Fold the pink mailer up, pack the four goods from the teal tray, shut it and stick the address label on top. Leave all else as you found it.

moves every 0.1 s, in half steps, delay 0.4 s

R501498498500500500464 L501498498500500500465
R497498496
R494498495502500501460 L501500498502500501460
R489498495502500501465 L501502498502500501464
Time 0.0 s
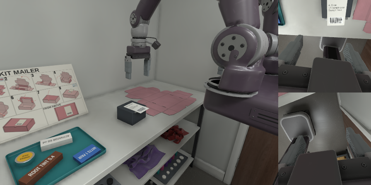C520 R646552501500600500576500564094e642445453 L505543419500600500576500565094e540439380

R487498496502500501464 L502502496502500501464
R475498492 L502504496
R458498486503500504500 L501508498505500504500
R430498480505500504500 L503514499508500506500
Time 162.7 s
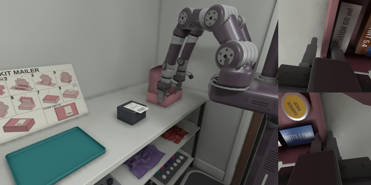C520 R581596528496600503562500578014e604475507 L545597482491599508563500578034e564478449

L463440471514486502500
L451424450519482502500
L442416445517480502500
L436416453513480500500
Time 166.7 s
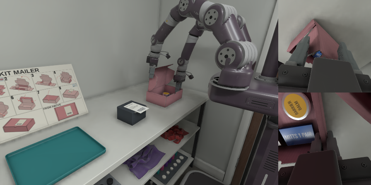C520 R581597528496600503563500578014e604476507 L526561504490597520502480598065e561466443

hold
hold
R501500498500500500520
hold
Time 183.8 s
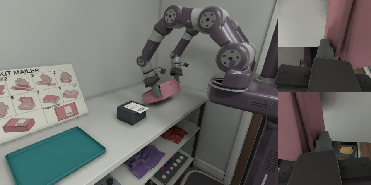C520 R577584519504591460568527569000e603475513 L537584469540591503555473579000e545478435

R492530498517500524500 L497530510520500523500
R493528501516500521500 L495528511521500521500
R494522499514500518500 L496522509516500517500
R495514497509500513500 L499514506512500512500
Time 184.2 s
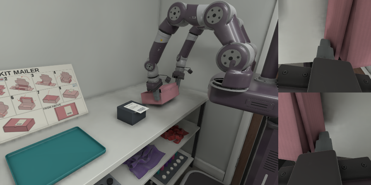C520 R576591520485596475562529573000e606474511 L536591469522596519560471574000e549477433

R495508496503500508500 L503506504
R499502497 L502500501
R506500505 L495500496
R514498513 L488498488
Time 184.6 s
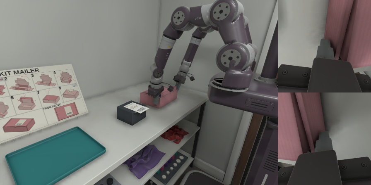C520 R574597521470595488558528577000e610479508 L534598471507595532565472571000e553481430

R515490516498498499500 L488490483
R514476513499498497500 L492476485498500499500
R509456509500500496500 L492456489495500497500
R506438505501502494500 L493438492493500497500
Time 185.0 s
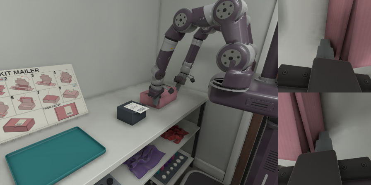C520 R575598522467594490557528577000e612481508 L533599471504594534565472570000e554483428

R503422504499500493500 L495422493494498499500
R503420504499500493500 L496420494494498499500
R504450502e505468489 L499448497e503458499
R500482500e502490496
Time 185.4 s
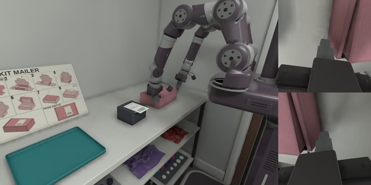C520 R577593525469594489557528577000e614476509 L531594468505594533565472571000e552478426

Re497500501
hold
hold
hold
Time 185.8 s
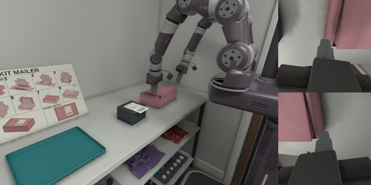C520 R578579526473596489559525577000e616464506 L530579467505596529564474572000e554465425

R502498496
R502498496
L501498498
hold
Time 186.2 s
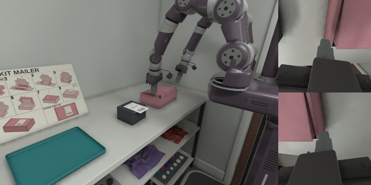C520 R578578527473596489559526577000e616464506 L530579467506596529564474572000e554465425

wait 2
R466494479501500494500
R431490458503500490500
R421492451503500488500
R426496451503500488500
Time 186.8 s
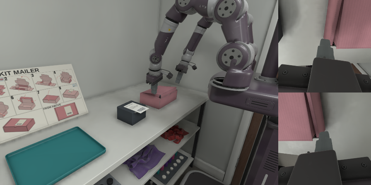C520 R578578526473596489559526577000e616463506 L530579467506596529564474572000e554465425

R427502449503500490500
R430510451501500494500
R443514457501500494500
R458518468500502496500
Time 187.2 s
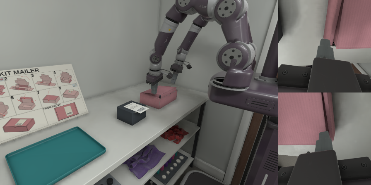C520 R566577519480597490560520577000e607463501 L530579467506596529564474572000e554465425

R477524482499502497500
R495530493
R503528499
R502522501
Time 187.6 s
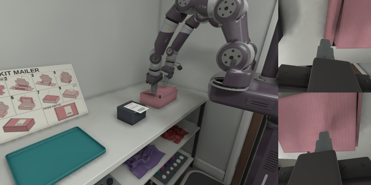C520 R551579509487599492562514577000e595467494 L530579467506596529564474572000e554465425

R502520501
R502516501
R502508501
R502504501
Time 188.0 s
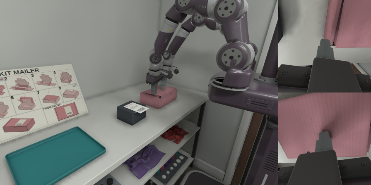C520 R548585507489599491563514577000e591472494 L530579467506596529564474572000e554465425

hold
hold
R502480501
R502456501
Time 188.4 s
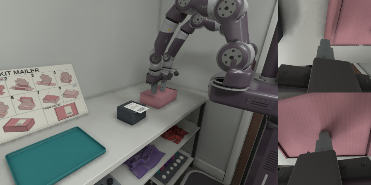C520 R548588507489599491563514577000e590474495 L530579467506596529564474572000e554465425

R503442499
R503444499500498500533 L504496495500500500537
R506464505 L504494482497500501500
R512486517500500500540 L503490461493500501531
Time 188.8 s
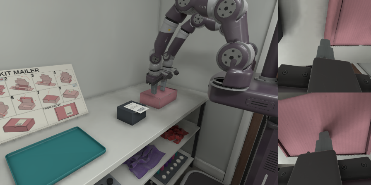C520 R548586507489599491563514577000e591473495 L530579467506596529564474572000e554465425

R522494533500500500517 L505480429488500501500
R535492552 L509472398485500504500
R548488570 L513470382482500505500
R557486585 L513472375479500503500
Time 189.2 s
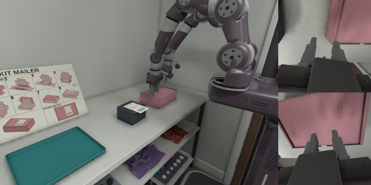C520 R549576508488599491562514577046e595466493 L530578464506596527564476572041e554464424

R560488591 L511474376479500503500
R561488594 L508474373478500505500
R559488593 L508472373480500504500
R557488585 L509474384483500503500
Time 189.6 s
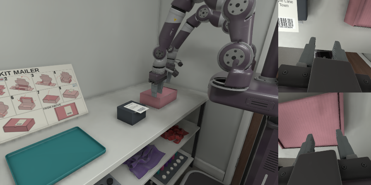C520 R557575521488599491562515577050e600465499 L532572442503598517565485575041e558456415

R537492553 L509484427
R512496517 L504494473494500499500
hold
hold
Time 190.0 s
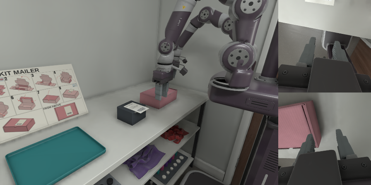C520 R570572542488599491562515577050e608465510 L533566415500600504565496576041e563448402

L501498498497500501500
L504498497
R503498499 B498496500
B493486499
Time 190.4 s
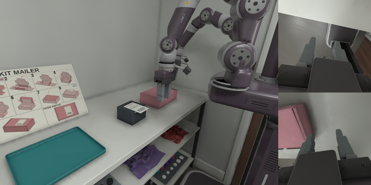C520 R573572546488599491562514577050e611466513 L534565409500600501565499576041e565446399

B489477497
B488476497
B492484498
hold
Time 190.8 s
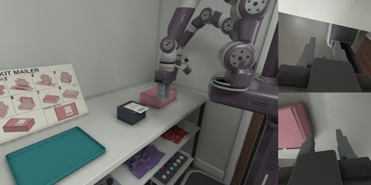C520 R574572547489599492562514577050e611466514 L534566409500600500565500576041e566446399

hold
hold
hold
hold
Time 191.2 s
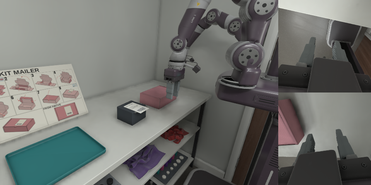C520 R586572553488599491562515577050e621466518 L545564415499600499566501575041e575446404

hold
hold
hold
hold
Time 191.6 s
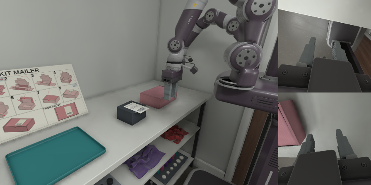C520 R583572551489599492562514577050e621466518 L543565414500600500566500575041e575446404

hold
L501500498
L493506497500492504500
L479514492501482512500
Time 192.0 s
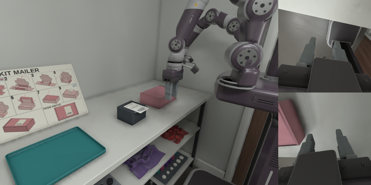C520 R584572552488599491562514577050e621466518 L543565414500600500566500575041e575446404

L468524489505474518500e474510499
Re499500502 L459530489509464522500e458514500
Re500504500 L452534490514456527500e449520500
Re501506498 L449536495521448530500e446528496
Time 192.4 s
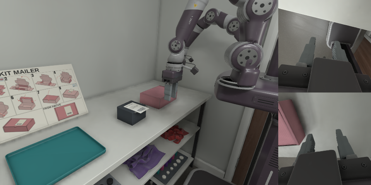C520 R584572552488599491562514577050e621466518 L542566414497600500562502578041e574447404

L448532502534444532500
L455524511544442528500
L463516522555440524500
L473506529564442520500
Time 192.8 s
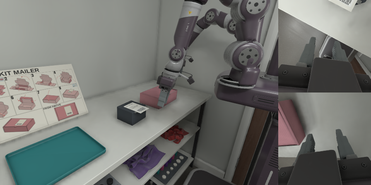C520 R584572552488599491562514577050e621466518 L532574412480598505536503593041e565450404

L481494531570444516500
L487484531573448511500
L493476528572454503500
L496472522566460501500
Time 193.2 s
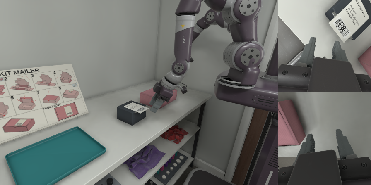C520 R584572552488599491562514577050e621466518 L522579416456587523494471596041e554459401

L499474515555468500500
L502478510543478499500
L502484505529486500500
L501490503513494502500
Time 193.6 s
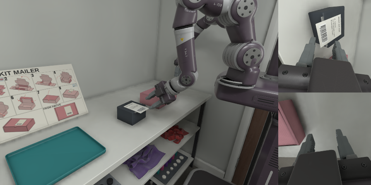C520 R584572552488599491562514577050e621466518 L519576422439566544465428560041e547468396

Le443520495
L503498499502500501500
hold
L501500498
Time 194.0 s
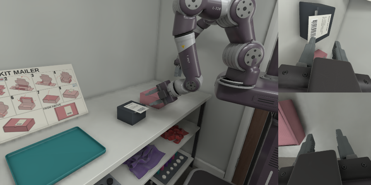C520 R584572552488599491562514577050e621466518 L519572424432554550457416533041e545473393

L498520499
L495548497
L488556503
L481546511
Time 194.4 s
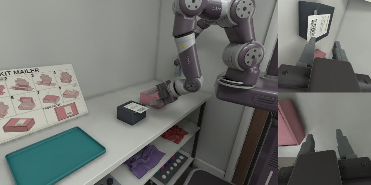C520 R584572552488599491562514577050e621466518 L519571424432553551458415532041e545474393

L480534515
L481526517
L481524517
L479520516
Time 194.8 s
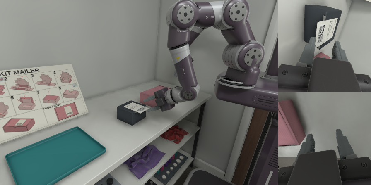C520 R584572552488599492562514577050e621466518 L517581425432553551458415532041e540483393

L483504512
L496484505500500500496
L503476499
L502480496500500500463
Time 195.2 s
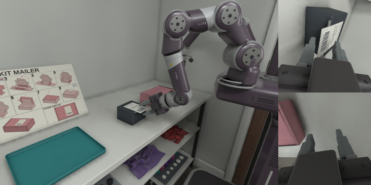C520 R584572552488599491562514577050e621466518 L511588429432553551458415532041e537490398

L502488496
L506498496
hold
hold
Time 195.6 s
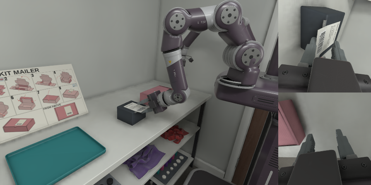C520 R584572552488599491562514577050e621466518 L510585430432553551458415532022e537488400

hold
hold
L504486497
L504470497
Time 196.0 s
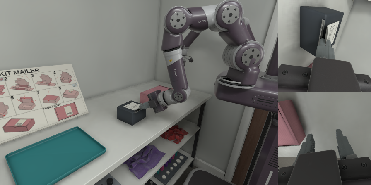C520 R584572552489599491563514577050e621466518 L510585430432553551458415532000e538487400

L499454502
L494444508
L489434508
L489428508
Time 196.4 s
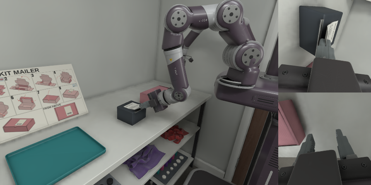C520 R584572552489599491562514577050e621466518 L510583429432553551457415532000e538485399

L493446505
L498478504
L500494500
hold
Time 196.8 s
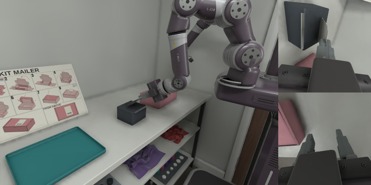C520 R584572552489599491562514577050e621466518 L509570431432553551457415532000e544473400

L500498500
L481490526487500505500
L455474561467498509500
L460468592465494508500
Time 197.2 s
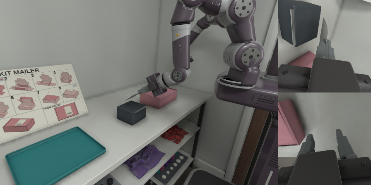C520 R584572552488599491562514577050e621466518 L508565431432553551457415532000e548465401

L480468610473494505500
L507474614482494500500
L528482616491496496500
L546490611497498492500
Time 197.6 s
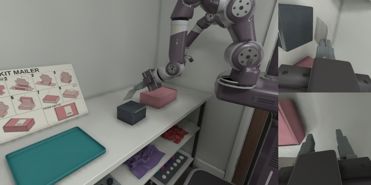C520 R584572551489599492563514577050e621466518 L501562440429557542461419544000e552462409

L561494609501500489500
L571500601504502487500
L577502597507502486500
L585506590508504484500
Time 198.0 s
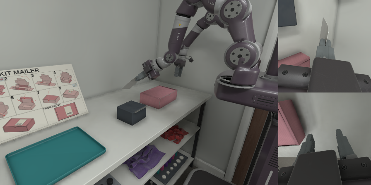C520 R584572552488599491562514577050e621466518 L504558466429562532458425551000e563457428

L592508586509506482500
L596512582510506480500
L598516574510506480500
L568510548509506486500
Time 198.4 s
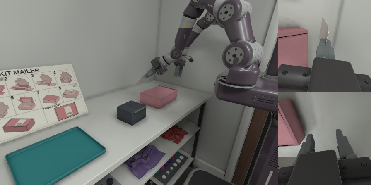C520 R584572552488599491562514577050e621466518 L520558489435568534451428549000e573457440

L527504518
hold
L497498496501500498500
hold
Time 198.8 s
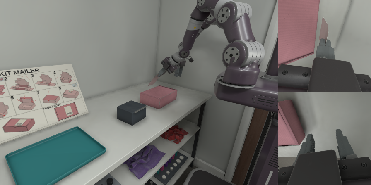C520 R584572552488599491562514577050e621466518 L541561506447574541443433548000e583459448

hold
L498522495
L500546491
L505544489
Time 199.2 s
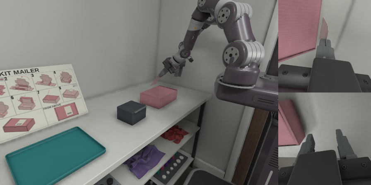C520 R584572552488599491562514577050e621466518 L543562508448574542442433547000e584459448

L513532486
L517528484
L517528484
L516528485
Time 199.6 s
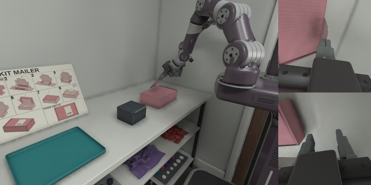C520 R584572552488599491562514577050e621466518 L543568507448575542442433547000e583463451

L513528486
L512528488
L510526489
L507522490
